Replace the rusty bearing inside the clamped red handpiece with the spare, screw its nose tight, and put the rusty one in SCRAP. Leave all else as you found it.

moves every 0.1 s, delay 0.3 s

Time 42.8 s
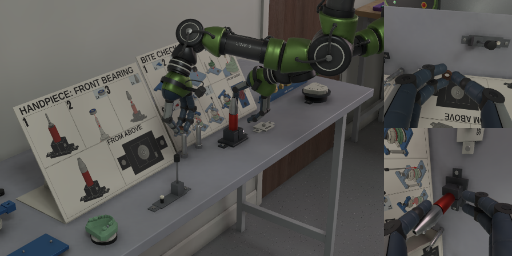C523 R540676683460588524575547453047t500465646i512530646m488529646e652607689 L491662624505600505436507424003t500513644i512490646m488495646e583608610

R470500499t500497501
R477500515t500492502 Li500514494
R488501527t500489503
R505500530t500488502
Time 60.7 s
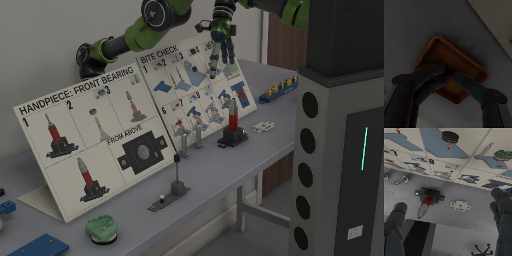C523 R521650709500600500536500593126t500425645i512574647m488575646e603605684 L425695684500600503502503400012t500517645i512486646m488490646e484592655

L501485500500503500500i500499501m500497501
L500472500499506500500
L500458499499509501500t500504500i500496500m500495500
L500445500499513501500t500512500i500487500m500487500
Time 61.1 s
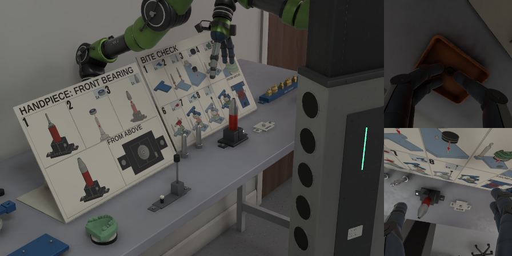C523 R521650709500600500536500593126t500425645i512574647m488575646e603605684 L425694684500600504501503400016t500518646i512484647m488485646e485593655

L500437500500516501500t500520500i500480500m500479500
L500431500499518500500t500518500i500482500m500482500
L499429500499519500500
L499428500499520500500
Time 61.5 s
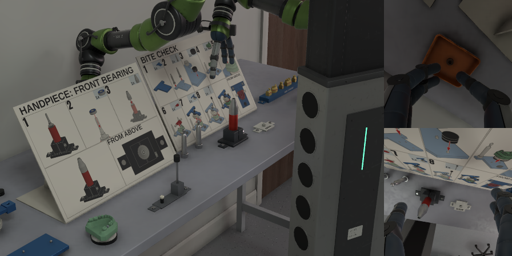C523 R521650709500600500536500593126t500425645i512574647m488575646e603605684 L425679684500600503489503401037t500528646i512474647m488474647e492598649

L499428500499520500500
L499427500499520500500
L500427500499520500500
L500429500499520501500
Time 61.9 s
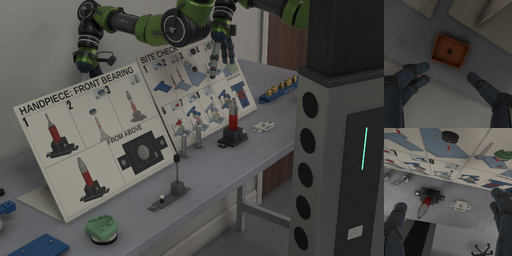C523 R521650709500600500536500593126t500425645i512574647m488575646e603605684 L424658685500600502469502405059t500539646i512463647m488463646e497601646

L500434500499519501500
L500446500499515500500
L500459500499511500500
L500475500499507500500
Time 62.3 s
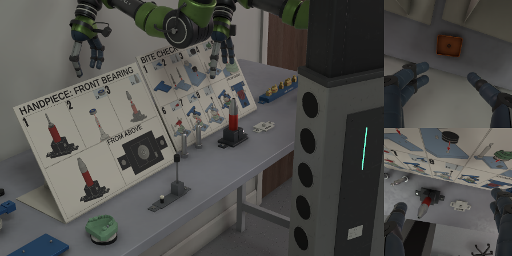C523 R521650709500600500536500593126t500425645i512574647m488575646e603605684 L423636685500600502450501414059t500539646i512463647m488462646e498601646

hold
hold
hold
hold
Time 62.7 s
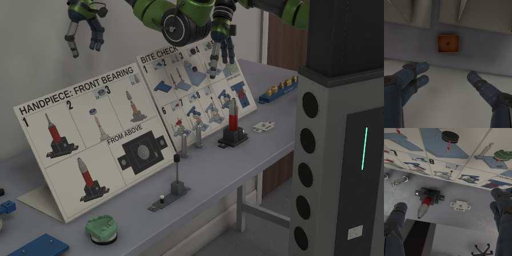C523 R521650709500600500536500593126t500425645i512574647m488575646e603605684 L423626685500600501441501419059t500539646i512463647m488462646e496600648

hold
hold
hold
L501499500
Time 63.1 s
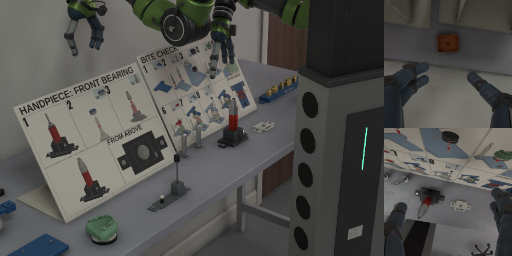C523 R521650709500600500536500593126t500425645i512574647m488575646e603605684 L423626685500600500441500419059t500539646i512463647m488462646e496600648

hold
hold
L501499499
hold
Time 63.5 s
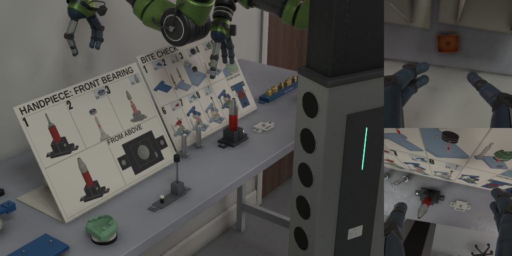C523 R521650709500600500536500593126t500425645i512574647m488575646e603605684 L423626685500600500441500419059t500539646i512463647m488462646e496600648

done
